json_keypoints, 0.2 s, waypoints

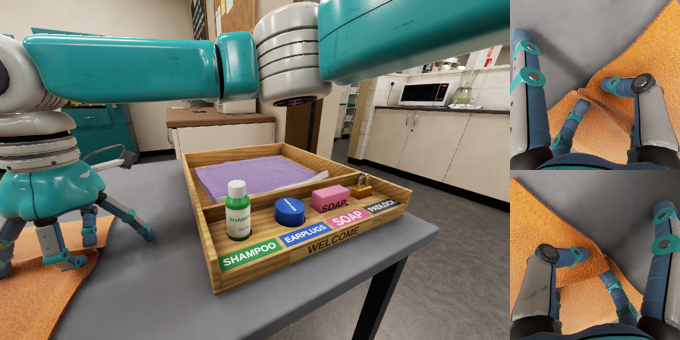R 437 54 13, -1 1 -100, -99 13 1, 19, tips 0 -18 120, 79 0 121, 0 15 119, -77 0 121. L 468 280 13, 0 0 -100, 99 -13 0, 22, tips 0 19 120, 82 0 120, 0 -17 119, -82 0 119. Base. Camera 157 -48 206, 80 -48 -37, -52 -86 0
{"right": {"points": [438.3, 52.9, 133.2, 456.6, 51.6, 13.0, 417.4, 56.8, 13.5], "thumb": [0.0, -18.2, 120.5], "index": [78.6, 0.0, 120.7], "middle": [0.0, 14.7, 119.5], "ring": [-77.3, 0.0, 121.0]}, "left": {"points": [467.8, 280.2, 132.7, 488.9, 277.5, 12.7, 447.4, 283.0, 12.6], "thumb": [0.0, 18.5, 120.3], "index": [81.6, 0.0, 119.7], "middle": [0.0, -16.8, 119.4], "ring": [-82.1, 0.0, 119.3]}, "base": [0.0, 0.0, 0.000]}

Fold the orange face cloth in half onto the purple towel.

{"right": {"points": [439.0, 53.5, 133.1, 451.7, 51.9, 12.9, 422.5, 55.8, 13.3], "thumb": [0.0, -12.2, 118.5], "index": [77.1, 0.0, 121.5], "middle": [0.0, 7.7, 116.5], "ring": [-76.3, 0.0, 121.0]}, "left": {"points": [468.3, 279.7, 132.1, 484.4, 277.7, 12.1, 452.4, 282.1, 12.1], "thumb": [0.0, 12.5, 119.3], "index": [84.8, 0.0, 117.0], "middle": [0.0, -10.8, 117.4], "ring": [-83.1, 0.0, 118.2]}, "base": [0.0, 0.0, 0.001]}
